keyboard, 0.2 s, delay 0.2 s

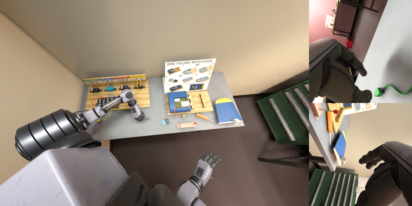R 317 668 -120, 86 51 -3, 14 -17 97, 96, tips 15 -12 123, 26 105 124, 5 106 125, -16 106 122, -40 102 103. L -94 809 198, 58 81 -8, 1 9 100, 14, tips 15 -26 124, 22 -67 126, 5 -43 74, -11 -40 66, -27 -38 59. Base. Head 46 69. Camera 873, 0 93 36, 100 0 0

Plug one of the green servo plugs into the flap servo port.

L> d9 f10 s1 l2
